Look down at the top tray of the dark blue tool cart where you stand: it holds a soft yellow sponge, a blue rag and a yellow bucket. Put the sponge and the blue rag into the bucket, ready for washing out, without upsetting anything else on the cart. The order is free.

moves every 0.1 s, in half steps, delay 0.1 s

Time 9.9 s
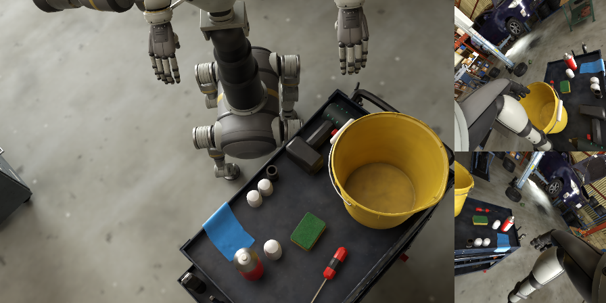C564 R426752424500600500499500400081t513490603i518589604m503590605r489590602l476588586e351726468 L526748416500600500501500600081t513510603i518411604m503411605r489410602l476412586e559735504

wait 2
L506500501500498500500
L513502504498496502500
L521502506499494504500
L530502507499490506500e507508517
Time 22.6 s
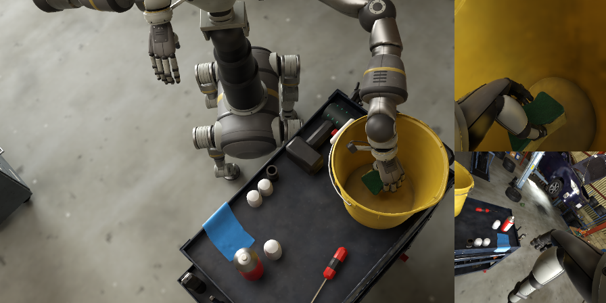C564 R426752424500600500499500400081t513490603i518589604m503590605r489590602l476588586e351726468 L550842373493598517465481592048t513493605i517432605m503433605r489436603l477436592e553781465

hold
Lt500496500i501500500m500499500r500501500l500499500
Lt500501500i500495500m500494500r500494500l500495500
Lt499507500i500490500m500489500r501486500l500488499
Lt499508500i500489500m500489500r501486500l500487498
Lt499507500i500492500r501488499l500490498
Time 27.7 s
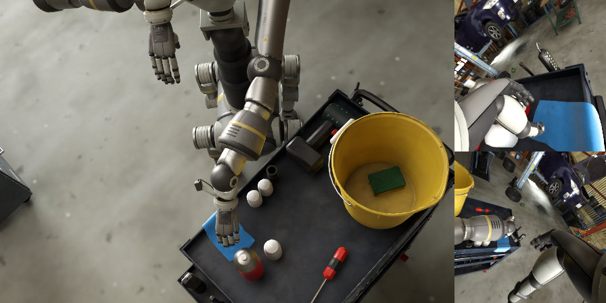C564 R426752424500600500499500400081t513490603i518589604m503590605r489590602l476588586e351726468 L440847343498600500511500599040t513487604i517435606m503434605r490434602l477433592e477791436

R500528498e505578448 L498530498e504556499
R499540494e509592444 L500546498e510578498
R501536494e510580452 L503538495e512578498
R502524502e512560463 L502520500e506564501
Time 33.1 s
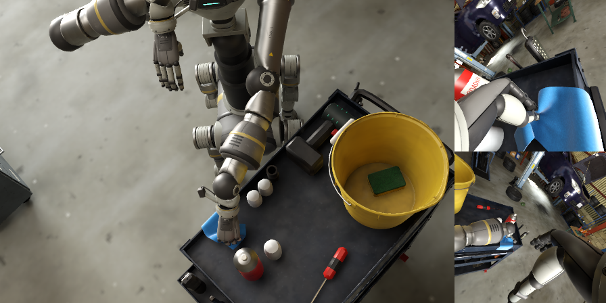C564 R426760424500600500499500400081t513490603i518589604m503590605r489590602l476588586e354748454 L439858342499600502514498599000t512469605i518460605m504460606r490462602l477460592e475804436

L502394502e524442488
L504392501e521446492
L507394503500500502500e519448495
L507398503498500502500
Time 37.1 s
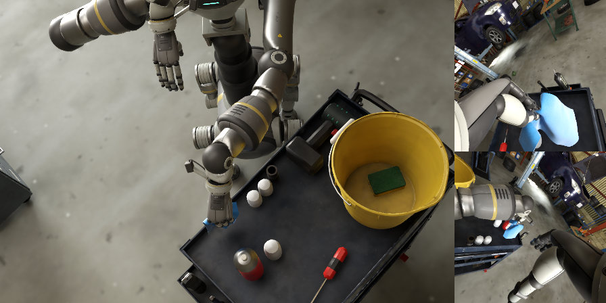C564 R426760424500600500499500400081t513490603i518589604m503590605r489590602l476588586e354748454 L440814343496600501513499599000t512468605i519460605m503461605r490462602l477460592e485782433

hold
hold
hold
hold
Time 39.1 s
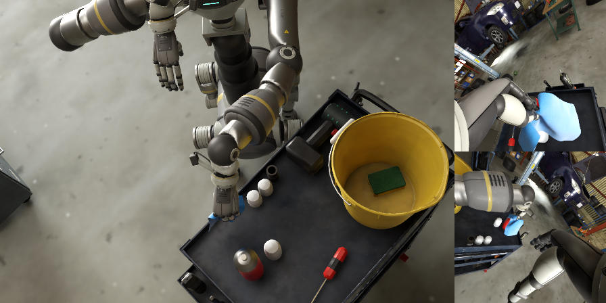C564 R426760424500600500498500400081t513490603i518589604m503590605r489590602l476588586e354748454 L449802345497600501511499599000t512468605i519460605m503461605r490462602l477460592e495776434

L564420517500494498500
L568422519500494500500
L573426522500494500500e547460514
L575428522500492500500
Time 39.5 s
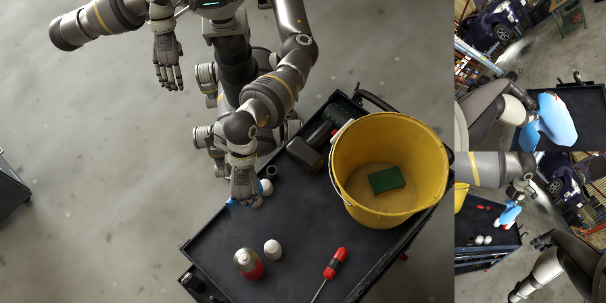C564 R426760424500600500499500400081t513490603i518589604m503590605r489590602l476588586e354748454 L462786349497600501507499600000t512468605i519460605m503461605r490462602l477460592e502771435

L579434521500490498500
L581438523500490498500
L585442524500488500500
L590448525502488500500
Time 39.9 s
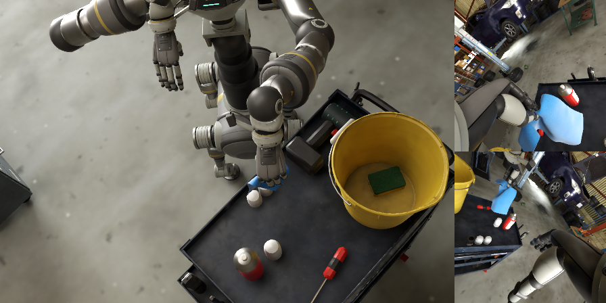C564 R426760424500600500499500400081t513490603i518589604m503590605r489590602l476588586e354749454 L479772354498600500501500600000t512468605i519460605m503462605r490462602l477460592e512763440

L594454524502488498500
L594462524502486498500
L595468524502486498500e541480527
L600478525504488499500
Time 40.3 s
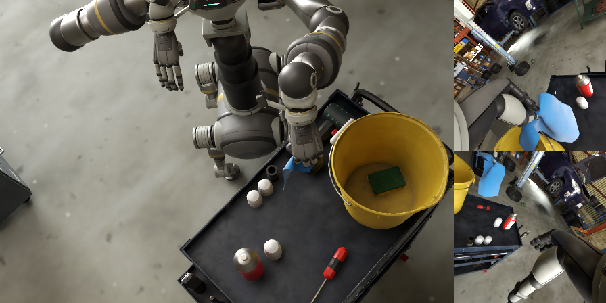C564 R426760424500600500499500400081t513490603i518589604m503590605r489590602l476588586e354749454 L502761360499600501489499599000t512468604i519460605m503462605r490462602l477460592e523758446

L602488527506488499500
L599508523508486497500
L597522520506486497500
L591544519506488499500
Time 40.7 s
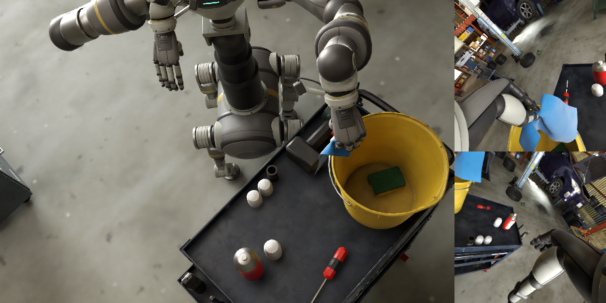C564 R426760424500600500498500400081t513490603i518589604m503590605r489590602l476588586e354748454 L521759365500600505481495598000t512467604i519460605m503462605r490462602l477460592e530758450

L580562519506490501500
L565578513506492501500
L552590507504494501500e547546524
L541596503502494502500e543548525
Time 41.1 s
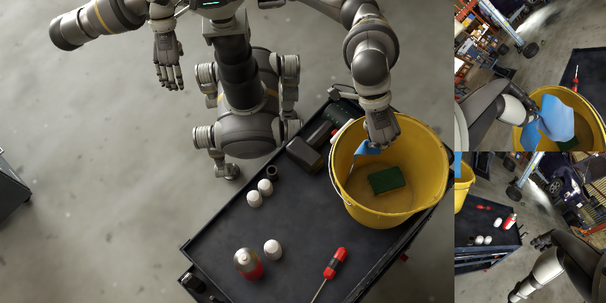C564 R426760424500600500499500400081t513490603i518589604m503590605r489590602l476588586e354748454 L539772368499600509473491596000t512467604i519460605m503462605r490462602l477460592e541766454

L533600504e541550527
L525602504500496502500
L521604503501496504500
L519602503499496504500
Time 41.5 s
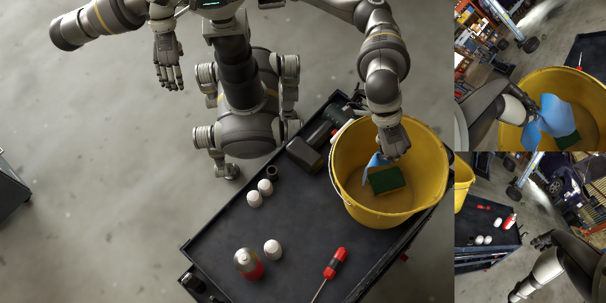C564 R426760424500600500498500400081t513490603i518589604m503590605r489590602l476588586e354749454 L547794369498599510470490595000t512467604i519460605m503462605r490462602l477460592e550777460

L517604507499496504500
L516604509499496504500
L512602508499496504500
L510590508
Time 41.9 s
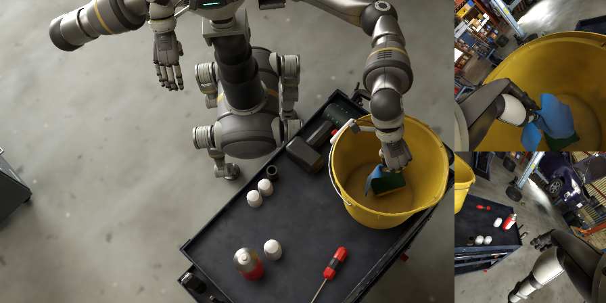C564 R426760424500600500499500400081t513490603i518589604m503590605r489590602l476588586e354749454 L550817371494599509467489594000t512467604i519460605m503462605r490462602l477460592e555787465

L510572508498498502500e511520518
L505552507498498502500
L503534508498498502500
L503518504
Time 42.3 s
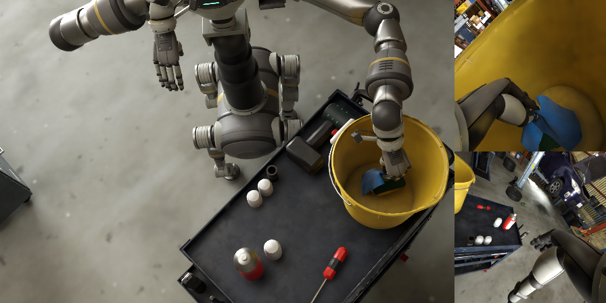C564 R426760424500600500499500400081t513490603i518589604m503590605r489590602l476588586e354748454 L552833372492599508466489593000t512467604i519460605m503462605r490462602l477460592e557793469

hold
L500500498
hold
hold
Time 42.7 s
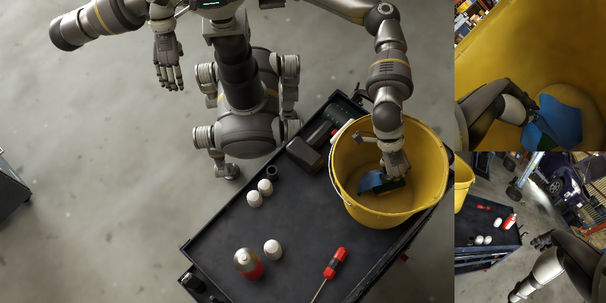C564 R426760424500600500498500400081t513490603i518589604m503590605r489590602l476588586e354748454 L553835373492599508466490593000t512467604i519460605m503462605r490462602l477460592e558794470

hold
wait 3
Lt505469483i497516491m501506496r499497501l498497501
Lt502491496i499497500m500489501r498487502l496486503
Lt500520501i500473502m499470502r499472502l497472502
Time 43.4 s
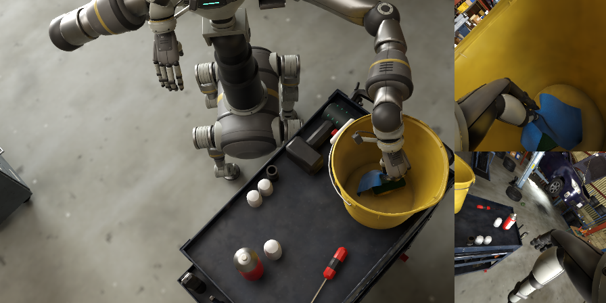C564 R426760424500600500499500400081t513490603i518589604m503590605r489590602l476588586e354748454 L553835373492599508466490593000t512467604i518459605m502461605r489460603l476458592e558794470

Lt501531500i500467500m500469501r499469500l501468498
Lt501534501i499470499m501474499r501479499
Lt500518499i499485498m502486498r502491498
Lt500506499i499496499m502494499r501494498l502495498
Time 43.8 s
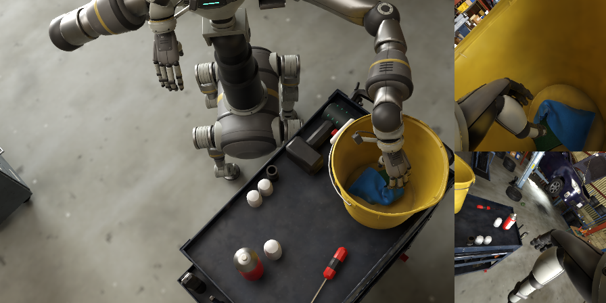C564 R426760424500600500499500400081t513490603i518589604m503590605r489590602l476588586e354748454 L553835373492599508466490593056t513495605i518426606m502428606r488429603l476425592e558794470

Ll501498499
L498488502
L497466505l500501501
L493438509498498498500
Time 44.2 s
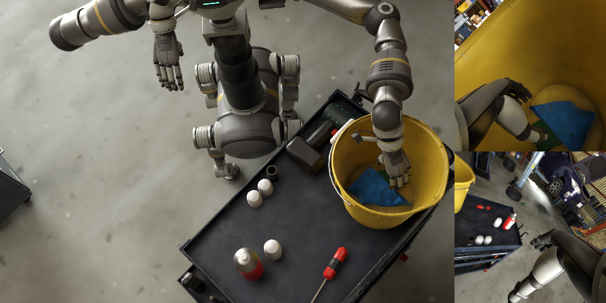C564 R426760424500600500499500400081t513490603i518589604m503590605r489590602l476588586e354748454 L552832373492599508466490593060t513497604i517425605m504425605r489424602l477423591e558793470

L490414514
L489400516497498496500l500499500
L487396518497498496500t500499500
L485396521497498496500e500462502
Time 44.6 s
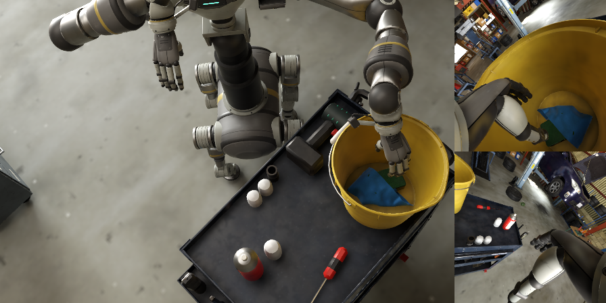C564 R426760424500600500499500400081t513490603i518589604m503590605r489590602l476588586e354748454 L550814376494600506464492593061t513498604i517425605m504425605r489424602l477423591e559788471

L483398521497498496500e498460500
L482398523495498495500e498466500
L480400526495498495500e495468495
L484410523497498494500e493468493
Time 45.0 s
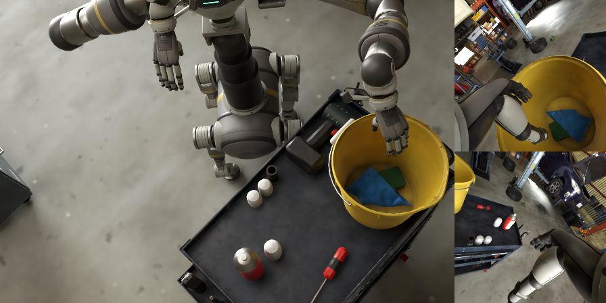C564 R426760424500600500498500400081t513490603i518589604m503590605r489590602l476588586e354749454 L546789382497600502462497593060t513497604i517425605m504425605r489424602l477423591e559779471

L487426518497498496500e493470495
L490454514498498498500
L495482505
L500498500
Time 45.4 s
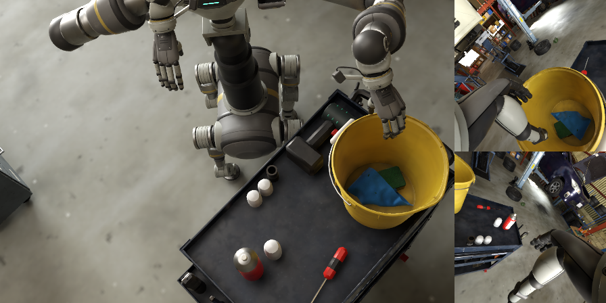C564 R426760424500600500499500400081t513490603i518589604m503590605r489590602l476588586e354748454 L544778385499600500461500592060t513497604i517425605m504425605r489424602l477423591e558775470

hold
hold
hold
hold
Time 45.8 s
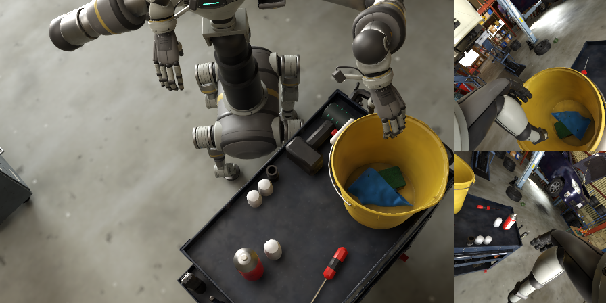C564 R426760424500600500499500400081t513490603i518589604m503590605r489590602l476588586e354748454 L544778385499600500461500592060t513497604i517425605m504425605r489424602l477423591e558775470

hold
hold
hold
hold
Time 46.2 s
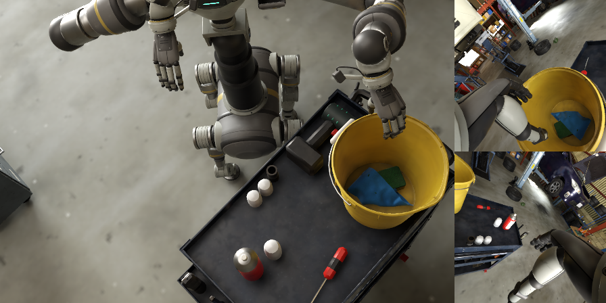C564 R426760424500600500499500400081t513490603i518589604m503590605r489590602l476588586e354748454 L544778384499600500461499592060t513497604i517425605m504425605r489424602l477423591e558775470

hold
hold
hold
hold
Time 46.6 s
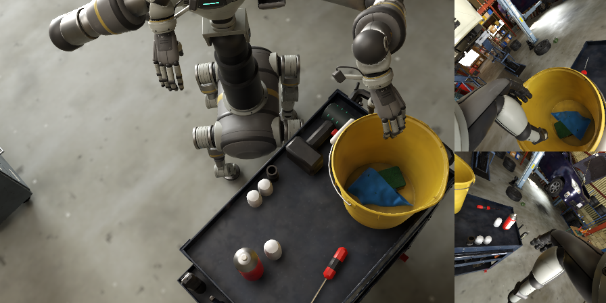C564 R426760424500600500499500400081t513490603i518589604m503590605r489590602l476588586e354748454 L544778384499600500461500592060t513497604i517425605m504425605r489424602l477423591e558775470

done
